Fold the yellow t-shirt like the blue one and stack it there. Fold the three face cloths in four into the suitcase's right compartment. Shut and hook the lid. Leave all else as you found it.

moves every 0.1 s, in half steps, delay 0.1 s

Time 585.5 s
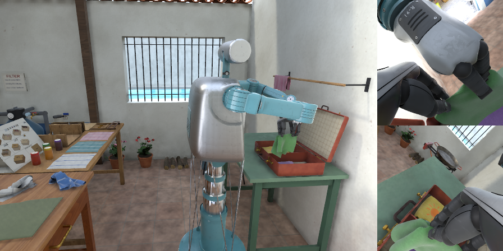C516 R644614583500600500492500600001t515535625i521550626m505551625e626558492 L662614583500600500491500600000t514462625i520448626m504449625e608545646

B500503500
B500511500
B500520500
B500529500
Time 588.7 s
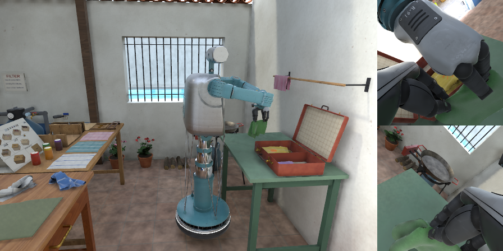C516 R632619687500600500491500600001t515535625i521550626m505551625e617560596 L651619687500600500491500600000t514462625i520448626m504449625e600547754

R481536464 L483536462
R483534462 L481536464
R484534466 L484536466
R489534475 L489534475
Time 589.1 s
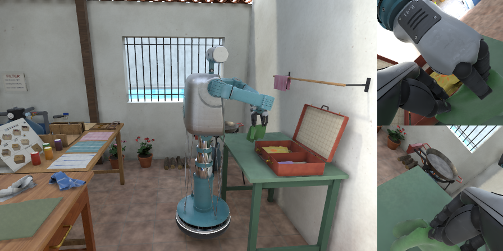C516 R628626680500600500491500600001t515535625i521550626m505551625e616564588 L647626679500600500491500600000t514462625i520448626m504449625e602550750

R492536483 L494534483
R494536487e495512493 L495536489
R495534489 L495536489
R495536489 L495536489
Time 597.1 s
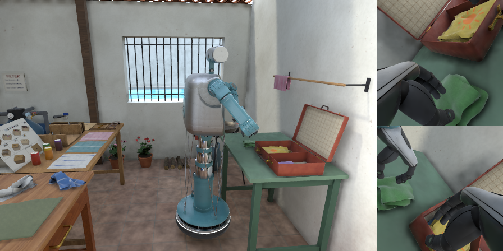C516 R615634647511599504590489542032t515523624i521570625m504571625e586595562 L619654692500600500404500528032t515477624i521430625m504429625e593562761

R501492460501514496500 L485534460500482498500e497564462
R501496474502510498500 L491544473500488500500e496550466
L497552490e493538477
L498536500e495522491
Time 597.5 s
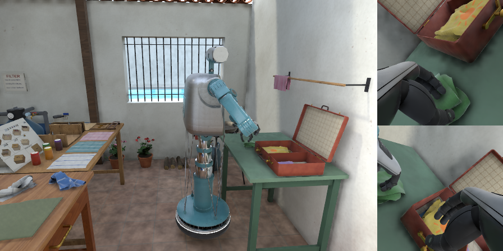C516 R615633640513599505593486534032t515523624i521570625m504571625e582593556 L616662685500600500401499517032t515477624i521430625m504429625e592575754

L498514502e498508498
hold
hold
L504502500t500498500i500502500m500503500
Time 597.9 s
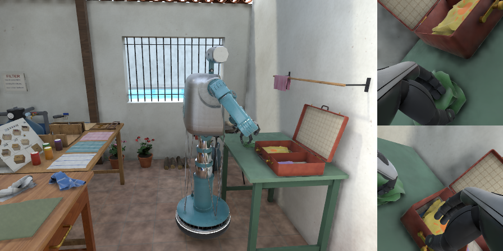C516 R615633640513599505593486534032t515523624i521570625m504571625e582593556 L616665686500600500402500517032t515477624i521430625m504430625e592578752

L506502499t500496500i500504500m500505500
L506500499t500496500i500504500m500505500
L506500499t500496500i500504500m500505500
L506500499t500497500i500504500m500505500
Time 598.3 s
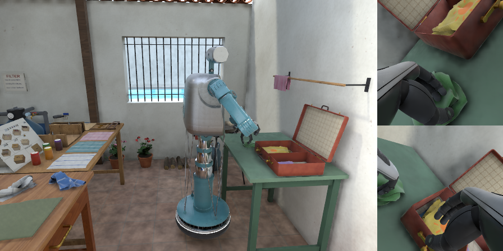C516 R615633640513599505593486534032t515523624i521570625m504571625e582593556 L617665686500600500402500517024t515473624i521434625m504435625e592578752

L506500499t500497500i500504500m500505500
L506500499t500497500i500504500m500505500
L506500499t500496500i500504500m500505500
L506500499t500496500i500505500m500505500
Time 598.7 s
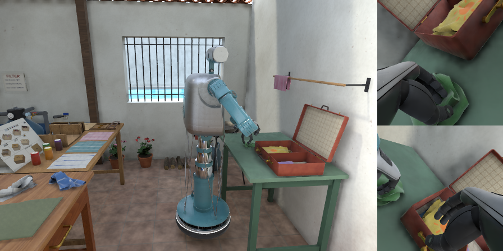C516 R615633640513599505593486534032t515523624i521570625m504571625e582593556 L618665685500600500402500517015t515470624i521439625m504442625e592578752

L506500497t500496500i500505500m500505500
L506500497t500495500i500505500m500505500
L506500499t499495500i500505500m500505500
Lt499495500i500505500m500505500
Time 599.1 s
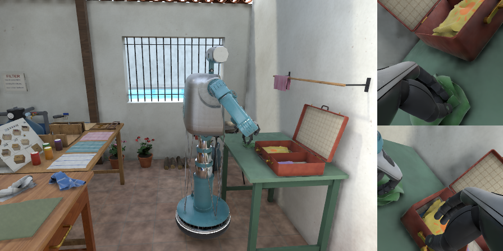C516 R615633640513599505593486534032t515523624i521570625m504571625e582593556 L619665685500600500402500517005t516466625i521444626m504448625e592578751

Lt500494500i500506500m500505500
Lt500493499i500506499
Lt500492499i500506498
Lt500492499i500504499
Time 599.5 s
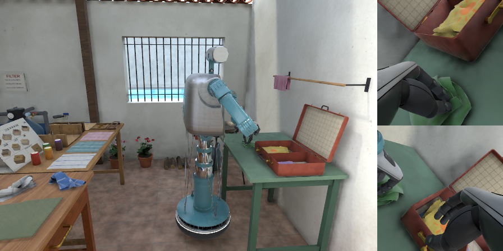C516 R615633640513599505593486534032t515523624i521570625m504571625e582593556 L620665685500600500402500518000t516462625i521450625m504451626e592578751

Lt500492499
Lt500492499
Lt500491497i499505499m501505498
Lt502481492i499512495m501508496
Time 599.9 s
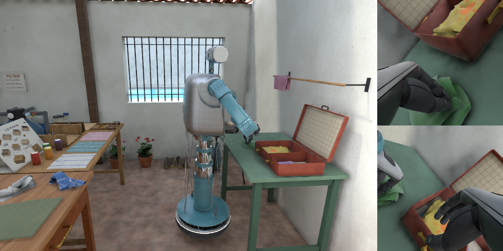C516 R615633640513599505593486534032t515523624i521570625m504571625e582593556 L620665685500600500402500518000t515460626i521450626m504450627e592578751

L500500500t503472486i498518491m501512493
L500496500t503470485i497518491
L500490500t504472487
L500486502
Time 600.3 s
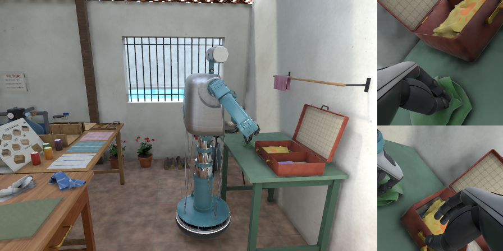C516 R615633640513599505593486534032t515523624i521570625m504571625e582593556 L619665685500600500402500518000t515456624i522451625m506455624e592577751

L499480506
L499476510e504480514
L500470514e502474518
L498466518e497474523
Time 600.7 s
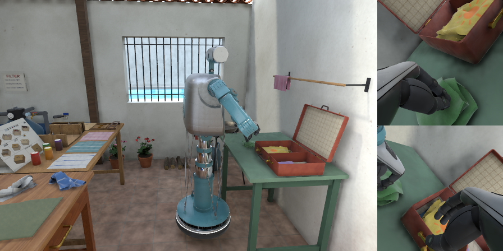C516 R615633640513599505593486534032t515523624i521570625m504571625e582593556 L619660687500600500402500518000t516456624i522450625m506455624e593575754

L497464525e493472529
L495466529t500496499i499502499m498496501e492470531
L497472527
L500484514i498504498m498496500
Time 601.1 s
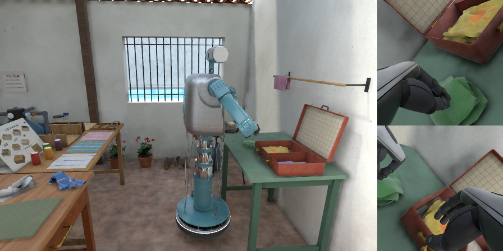C516 R615633640513599505593486534032t515523624i521570625m504571625e582593556 L619653692500600500402500517000t516456624i522448626m505454624e592569759

Lt500494498i499505498
Lt500495497
Lt500498499i500503499m500498501
Lt500500499
Lt500499499
Lm499498501
L500502498
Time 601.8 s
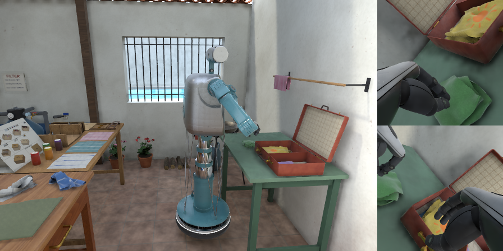C516 R615633640513599505593486534032t515523624i521570625m504571625e582593556 L619652693500600500402500517000t515457624i522448626m504452624e591567761

L499506494500496500500t499505501i500496501m499492502
L499508492500492498500t499517501i501485501m500483502
L497510490500492498500t500522500i501480500m500477501
L497512488500492500500t500518500i499484500m501484500
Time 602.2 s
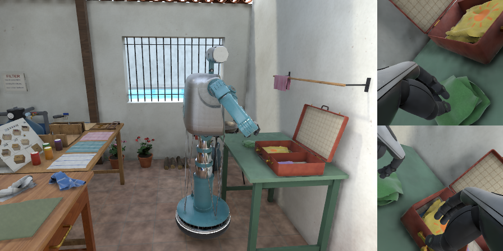C516 R615633640513599505593486534032t515523624i521570625m504571625e582593556 L619653692500600500401500514013t514467625i523439627m503439626e591569760

L498512486500492500500i499491499m501492499
L499512488500492500500
L499510488500492500500t501501500
L497512488500492500500
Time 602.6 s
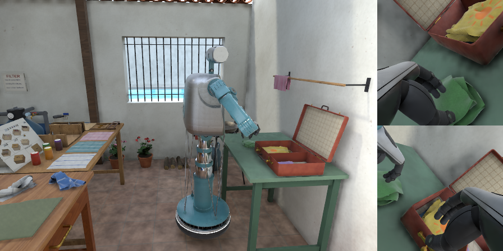C516 R615633640513599505593486534032t515523624i521570625m504571625e582593556 L618655689500600500400500508038t514480624i522427626m504427625e592572757

L497514490t501499500i499501500
L499516492
L499516492
L499516492
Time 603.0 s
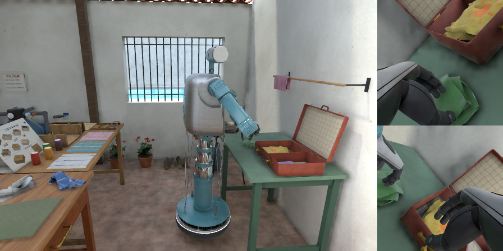C516 R615633640513599505593486534032t515523624i521570625m504571625e582593556 L618659687500600500400500505037t515480624i521427626m504427625e592576754

L497516494e503508488
L497518494e503508488
L500518496e501508492
L500516498
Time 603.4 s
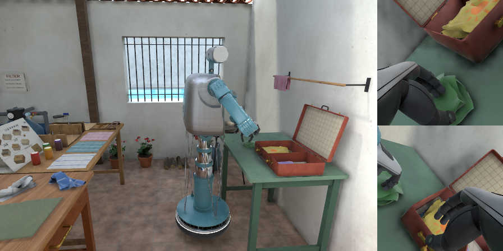C516 R615633640513599505593486534032t515523624i521570625m504571625e582593556 L617662686500600500400500505037t515479624i521427626m504427625e592578751

L500514500
L500516500
L500516500
L500514500
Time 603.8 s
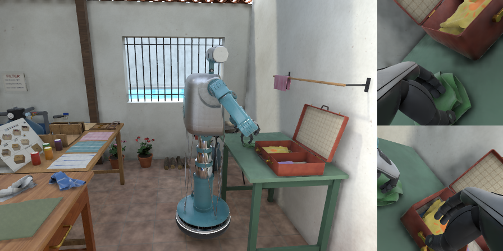C516 R615633640513599505593486534032t515523624i521570625m504571625e582593556 L617665686500600500400500506037t515479624i521427626m504427625e592580750

L500508500
L500504500
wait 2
Lt500497500i500504500m500503500
Lt500495500i500506500m500505500
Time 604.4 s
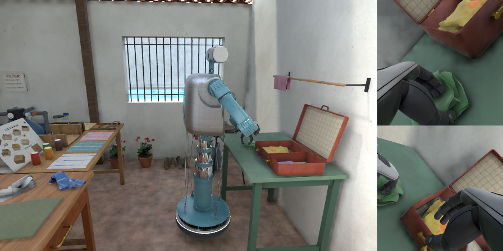C516 R615633640513599505593486534032t515523624i521570625m504571625e582593556 L617667686501600500400501506037t515479624i521428626m504427625e591581750

Li500506500m500505500
Lt500496500i500506500m500505500
Lt500496500i500506500m500505500
Lt500496500i500506500m500505500
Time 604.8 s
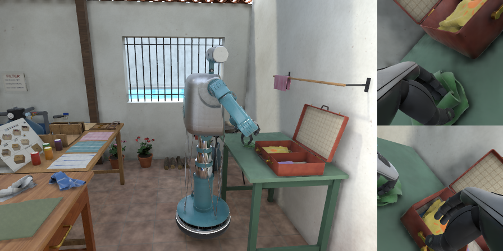C516 R615633640513599505593486534032t515523624i521570625m504571625e582593556 L617667686501600500400501506026t515475624i521435626m504433625e591581750

Lt500496500i500506500m500505500
Lt500496500i500507500m500505500
Lt500495500i500507499m500505500
Lt500495500i500508499m500505500
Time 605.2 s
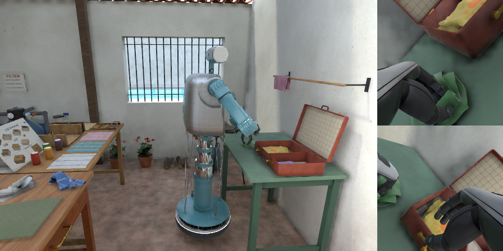C516 R615633640513599505593486534032t515523624i521570625m504571625e582593556 L617667686500600500400500506015t515470624i521442626m504438625e591581750

Lt500495500i500507499m500505500
Lt500494500m500506500
Lt500493500i500506499m500506500
Lt500492499m500506499
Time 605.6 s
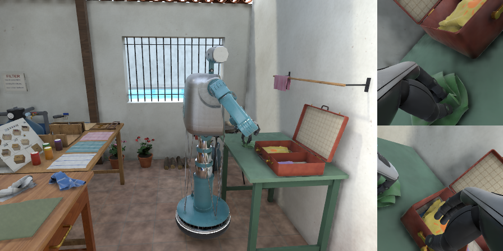C516 R615633640513599505593486534032t515523624i521570625m504571625e582593556 L617667686500600500400500506006t515467625i521448626m504444626e591581750

Lt500497499m500507499
Li500503499m500508498
Lt500487497i499505498m500504498
Lt502476493i498511496m501505496
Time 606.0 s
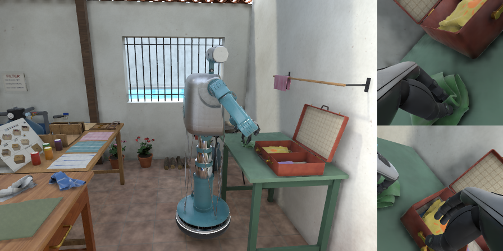C516 R615633640513599505593486534032t515523624i521570625m504571625e582593556 L617667686500600500400500505004t515469626i521450625m504448627e591581750

Lt503467487i498517492m501508494
Lt504465485i498520491m501510494
Lt504467486
L502502500
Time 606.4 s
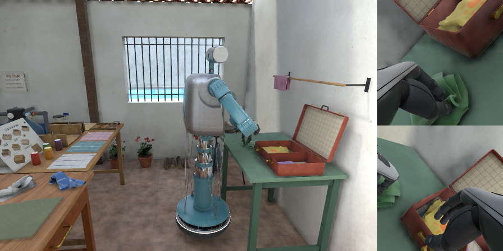C516 R615633640513599505593486534032t515523624i521570625m504571625e582593556 L617667686500600500400500505002t515465625i521450626m504447626e591581750

hold
L502500500
L502500500
hold
L502502500
hold
L502500500
hold
L504500500
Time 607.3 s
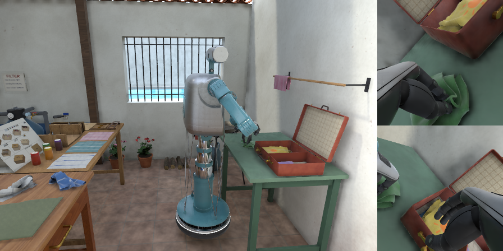C516 R615633640513599505593486534032t515523624i521570625m504571625e582593556 L618667686500600500400500505001t515466626i521450625m505447626e591581750

hold
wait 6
L500498502
L500494502
L500488502
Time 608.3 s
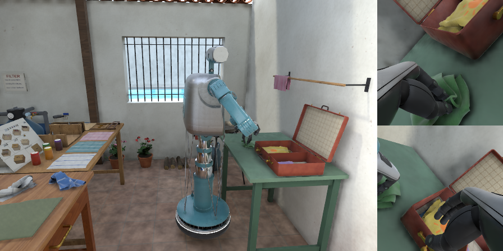C516 R615633640513599505593486534032t515523624i521570625m504571625e582593556 L618667686500600500400500505001t515465626i521450625m505447626e592580750

L500482504
L499478508
L497474512e504478516
L498468518
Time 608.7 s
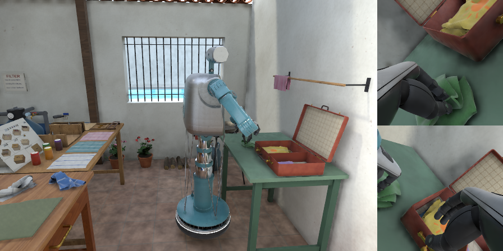C516 R615633640513599505593486534032t515523624i521570625m504571625e582593556 L618663687500600500400500505001t515465626i521450625m505447626e592578752

L499464522
L497464527
L495468529
L498478518
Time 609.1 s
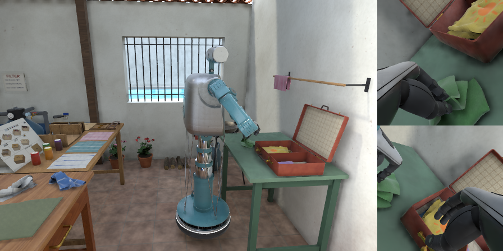C516 R615633640513599505593486534032t515523624i521570625m504571625e582593556 L618656691500600500400500506001t515465626i521450625m505447626e591573757

L499492506
hold
hold
L500486514496500500500
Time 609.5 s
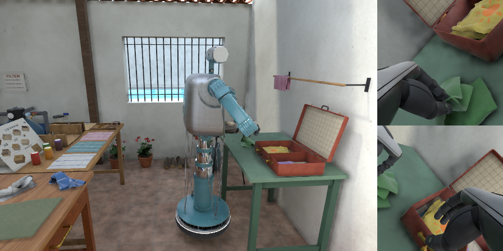C516 R615633640513599505593486534032t515523624i521570625m504571625e582593556 L618653694500600500400500505001t515465626i521450625m505447626e590571760

L499474526490500499500e481472539
L498466532486500500500
L498468532486500502500
L500468530488500501500
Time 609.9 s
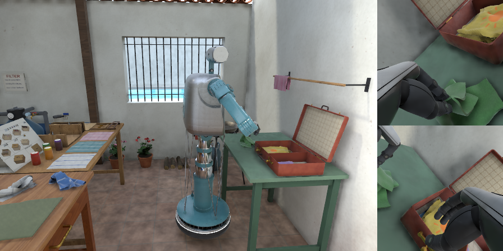C516 R615633640513599505593486534032t515523624i521570625m504571625e582593556 L617648699500600493400501505001t515465626i521450625m505447626e587566767

L500468532488500501500
L496476537486500502500
L497486543486500500500
L497494545488500499500
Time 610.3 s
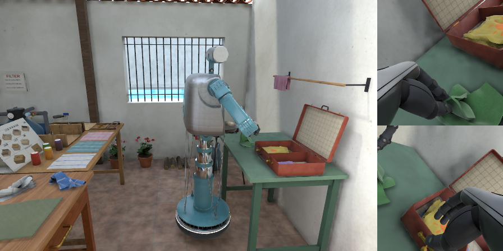C516 R615633640513599505593486534032t515523624i521570625m504571625e582593556 L617642706499599483400500505001t515465626i521451625m505447626e578561777

L498494547488500499500e452482532
L498492547488500499500e452476532
L497494545488500501500
L497506539490500501500
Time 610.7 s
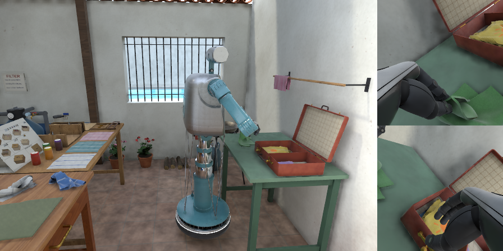C516 R615633640513599505593486534032t515523624i521570625m504571625e582593556 L617640715499597475400501505001t515465626i521451625m505447626e568557785

L496516535492500501500
L496520531492500501500
L498520531492498501500
L496522531494498499500
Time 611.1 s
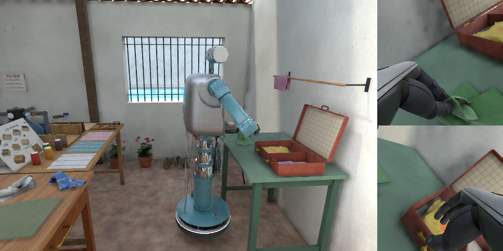C516 R615633640513599505593486534032t515523624i521570625m504571625e582593556 L616643722498595468400500505001t515465626i521451625m505447626e561556788

L498522531494500499500
L498522531492500501500
L495522529492500501500
L495524529494500499500
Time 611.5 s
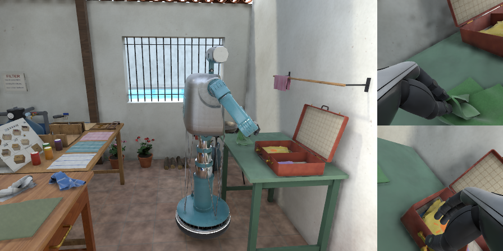C516 R615633640513599505593486534032t515523624i521570625m504571625e582593556 L616648728498593463400500505001t515465626i521451625m505447626e556558790

L497528527496500499500
L497530523496500500500
L497532523496500500500
L497532523496500499500
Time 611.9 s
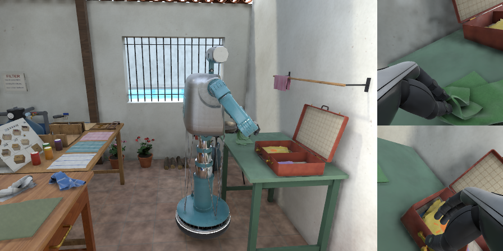C516 R615633640513599505593486534032t515523624i521570625m504571625e582593556 L615654733498592460400500505001t515465626i521451625m505447626e553561790

L495530523496500499500
L496518515496500500500
hold
R500500500
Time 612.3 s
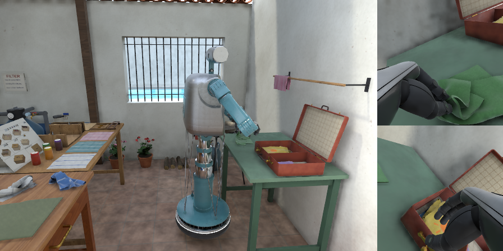C516 R615633640513599505593486534032t515523624i521570625m504571625e582593556 L614659737498591458400500505001t515465626i521451625m505447626e550565789

hold
L500500500
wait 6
L501488496506488501500
L503476490512478503500
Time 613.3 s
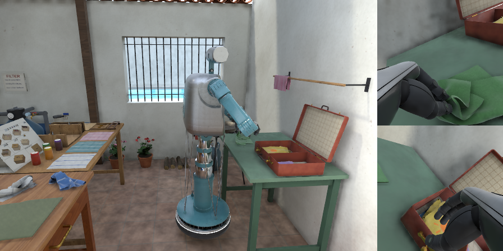C516 R615633640513599505593486534032t515523624i521570625m504571625e582593556 L614659737498591458400500504001t515465626i521451625m505447626e550565789

L503472488516472502500
L501474490516472502500e514486500
L501474490516474502500
L503472488515474504500
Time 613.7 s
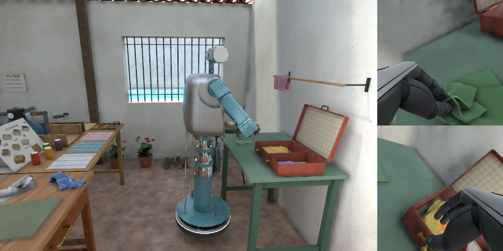C516 R615633640513599505593486534032t515523624i521570625m504571625e582593556 L615653735504595469401500484001t515465626i521451625m505447626e552562790

L501474488515472504500
L501474488517472504500
L503478490513472504500
L503482492509470505500
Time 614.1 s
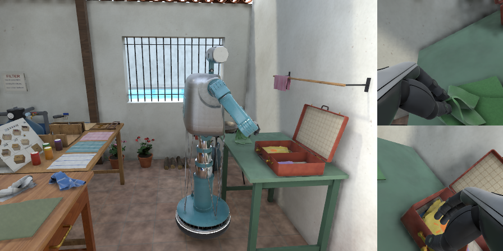C516 R615633640513599505593486534032t515523624i521570625m504571625e582593556 L615648733507598480406500465001t514465625i521451625m505447626e557562788

L503486494509468505500
L503486494509468507500
L503486494507468507500
L505486491507470507500e543508475
